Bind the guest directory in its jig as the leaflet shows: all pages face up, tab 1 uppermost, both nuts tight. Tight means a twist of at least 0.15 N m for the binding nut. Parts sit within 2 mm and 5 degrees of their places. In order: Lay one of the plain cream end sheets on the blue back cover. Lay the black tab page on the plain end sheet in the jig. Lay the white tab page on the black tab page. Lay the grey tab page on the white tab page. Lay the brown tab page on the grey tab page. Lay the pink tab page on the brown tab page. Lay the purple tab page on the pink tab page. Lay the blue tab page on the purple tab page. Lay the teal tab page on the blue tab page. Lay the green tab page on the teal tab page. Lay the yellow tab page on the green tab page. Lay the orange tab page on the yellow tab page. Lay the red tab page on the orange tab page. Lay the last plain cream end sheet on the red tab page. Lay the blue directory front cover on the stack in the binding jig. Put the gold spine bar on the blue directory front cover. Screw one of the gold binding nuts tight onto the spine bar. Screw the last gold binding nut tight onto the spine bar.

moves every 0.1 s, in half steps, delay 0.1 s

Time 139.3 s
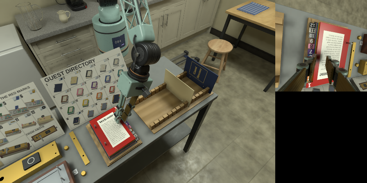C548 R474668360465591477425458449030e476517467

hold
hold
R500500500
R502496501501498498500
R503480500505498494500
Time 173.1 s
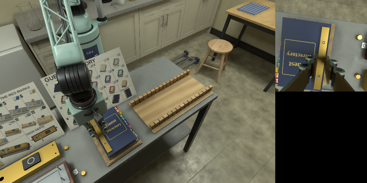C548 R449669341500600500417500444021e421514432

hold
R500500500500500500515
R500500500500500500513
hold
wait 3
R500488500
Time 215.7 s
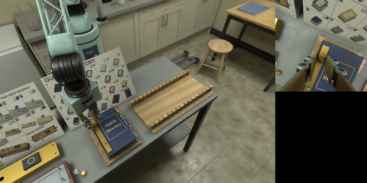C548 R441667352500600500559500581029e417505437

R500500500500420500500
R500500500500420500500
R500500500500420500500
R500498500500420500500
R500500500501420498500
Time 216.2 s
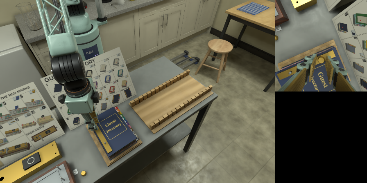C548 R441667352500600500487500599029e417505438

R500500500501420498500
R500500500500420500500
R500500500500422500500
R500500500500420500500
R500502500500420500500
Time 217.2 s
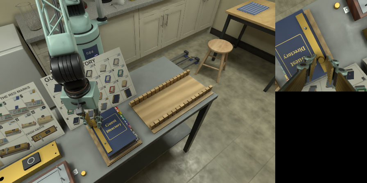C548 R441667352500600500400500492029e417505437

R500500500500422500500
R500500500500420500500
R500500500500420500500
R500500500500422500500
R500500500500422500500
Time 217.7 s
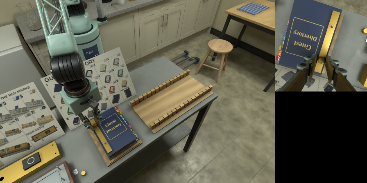C548 R441667352500600500433500426029e417505437

R500500500500420500500
R500500500500420500500
R500500500500420500500
R500500500500420500500
R500500500500422500500
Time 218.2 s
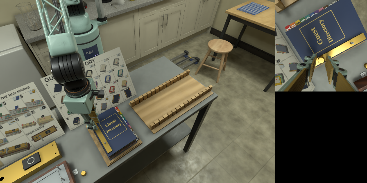C548 R441667352500600500502500400029e417505437

R500500500500422500500
R500500500500420500500
R500500500500420500500
R500500500500422500500
R500500500500420500500
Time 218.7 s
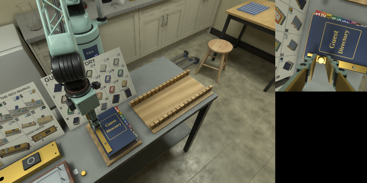C548 R441667352500600500570500429029e417505437

R500500500500420500500
R500500500500420500500
R500500500501420498500
R500500500501440498500
R500500500500470500500
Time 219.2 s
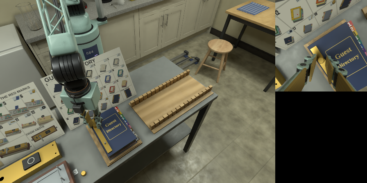C548 R442667352500600500600500497029e417505437

hold
hold
R500500500500502500471
R500500500
hold
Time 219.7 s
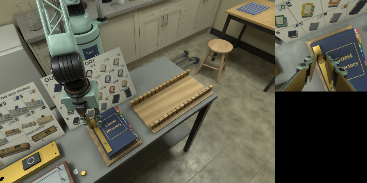C548 R442667352500600500599500510029e417505438

hold
hold
hold
R500500500500518500500
R500500500500550500500
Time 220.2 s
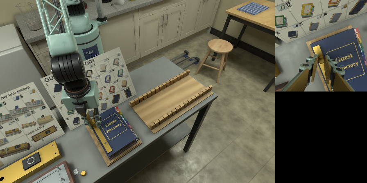C548 R441667352500600500600500510020e417505438

R500500500500574500500
R500500500500580500500
R500500500500578500500
R500500500500580500500
R500500500500580500500
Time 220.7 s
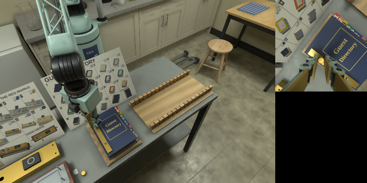C548 R441667352500600500586500450020e417505437

R500500500500580500500
R500500500500580500500
R500500500500580500500
R500500500500580500500
R500500500500580500500
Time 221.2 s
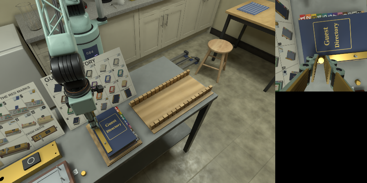C548 R442667352500600500528500404020e417505437

R500500500500580500500
R500500500500580500500
R500500500499580502500
R500500500499580502500
R500500500500580500500
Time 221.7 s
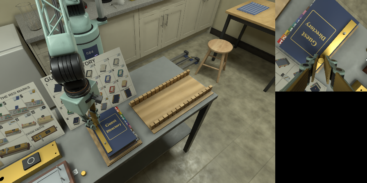C548 R442667352500600500454500411020e417505437

R500500500500580500500
R500500500500580500500
R500500500500578500500
R500500500500580500500
R500500500500580500500
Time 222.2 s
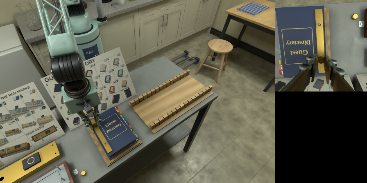C548 R441667352500600500406500467020e417506437

R500500500500580500500
R500500500500580500500
R500500500500580500500
R502500501500580500500
R502500501500580500500
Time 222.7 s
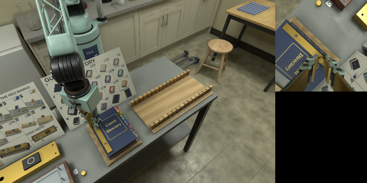C548 R441667352500600500409500541020e417506437

R502500501500580500500
R500500500500580500500
R500500500500580500500
R500500500500580500500
R502500501500580500500
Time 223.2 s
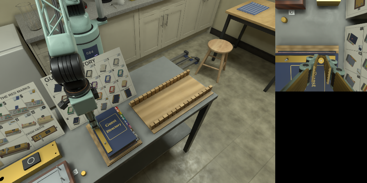C548 R441667352500600500462500593020e417505437

R502500501500580500500
R502500501500580500500
R500500500500580500500
R500500500500580500500
R500500500500580500500
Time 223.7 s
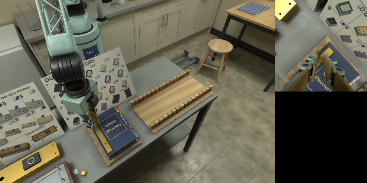C548 R441668352500600500536500593020e417505437

R503500500500580500500
R501500498500580500500
R501500498500562500500
R500500500500530500500
hold
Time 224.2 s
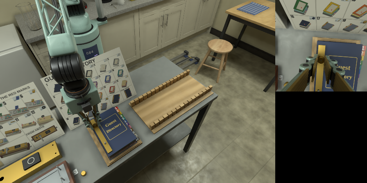C548 R441668352500600500586500551020e417505437

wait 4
R501502498
hold
hold
R500502500500500500514
R500502500500500500509
hold
hold
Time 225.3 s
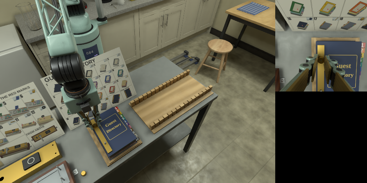C548 R441668352500600500589500545024e417505437

hold
hold
R501500498500482500500
R500500500500450500500
R500500500500426500500
R500500500500418500500
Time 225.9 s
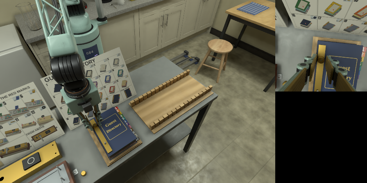C548 R442668352500600500580500560029e417506437

R500500500500418500500
R500500500500418500500
R500498500500418500500
R500500500500418500500
R500500500500418500500
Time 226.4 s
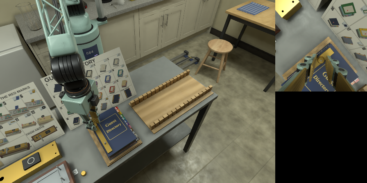C548 R441668352500600500515500599029e417506437

R500500500500418500500
R500500500500418500500
R500500500500420500500
R500500500500420500500
R500500500500418500500
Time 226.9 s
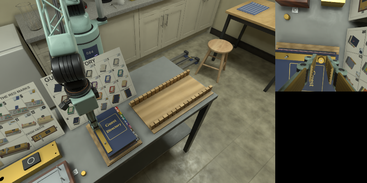C548 R441668352500600500442500581029e417505437

R500500500500418500500
R500500500500418500500
R500500500500418500500
R500500500500418500500
R500500500500420500500
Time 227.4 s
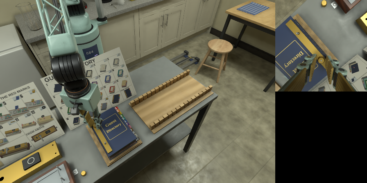C548 R441668352500600500401500517029e417505437

R500500500500420500500
R500500500500418500500
R500500500500422500500
R500500500500450500500
R500500500500482500500
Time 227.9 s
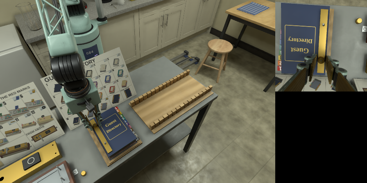C548 R442668352500600500413500450029e417505437

hold
R500500500500502500471
hold
hold
hold
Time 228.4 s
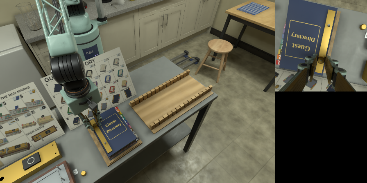C548 R442668352500600500422500438021e417505437

hold
hold
R500500500500504500500
R500500500500530500500
R500500500500562500500
R500500500500578500500
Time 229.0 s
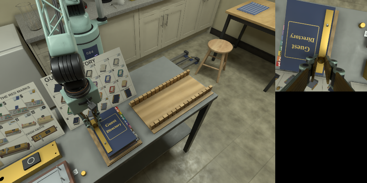C548 R442668352500600500416500445020e417505437

R500500500500582500500
R500500500500582500500
R500500500500582500500
R500500500500582500500
R502500501500582500500
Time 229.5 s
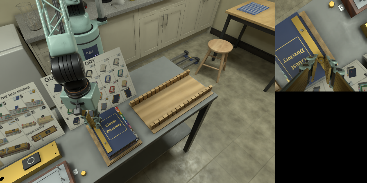C548 R441668352500600500401500510020e417505437

R502500501500580500500
R500500500500582500500
R500500500501582498500
R500500500501582498500
R500500500500580500500
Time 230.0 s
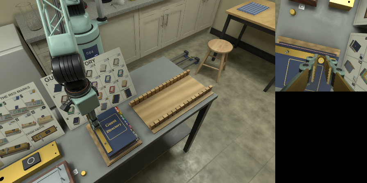C548 R442668352500600500442500582020e417506437

R500500500500580500500
R500500500500584500500
R500500500500584500500
R500500500500584500500
R500500500500584500500
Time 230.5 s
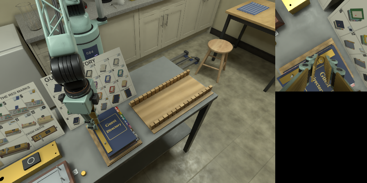C548 R442668352500600500515500599021e417506437

R500500500500582500500
R500500500500580500500
R500500500500552500500
R500500500500520500500
hold
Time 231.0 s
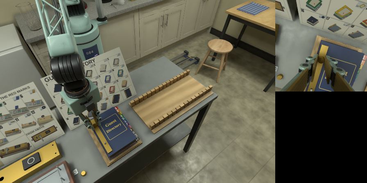C548 R442668352500600500574500568021e417506437

hold
R500500500500530500500
R500500500500554500500
R500500500500540500500
hold
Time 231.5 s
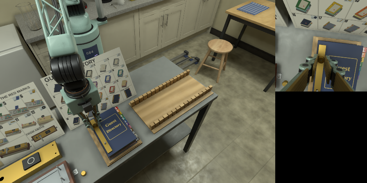C548 R442668352500600500587500550020e417506437

hold
hold
R500500500500500500515
R500500500500500500514
hold
hold
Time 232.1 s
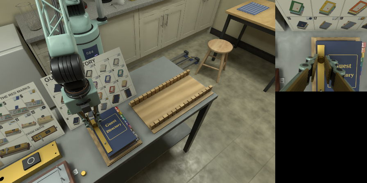C548 R442668352500600500589500545026e417506437

hold
hold
R500488500
R500466500
R498456496500486500500
R499466486500460500500
